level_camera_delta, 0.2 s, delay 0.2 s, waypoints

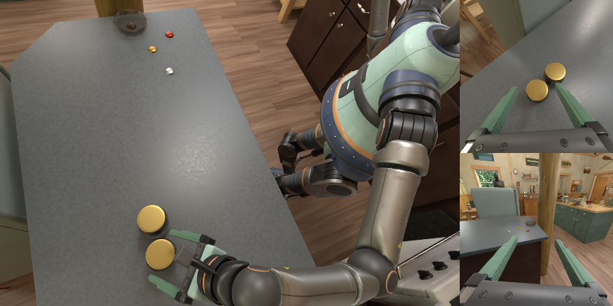R 391 485 900, -98 17 -4, -3 9 100, 80. L -32 558 17, -60 77 22, 35 0 94, 80. Camera 1633, 16 90 41, 98 -17 0

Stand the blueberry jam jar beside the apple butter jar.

R500500500 L518454494500500500500
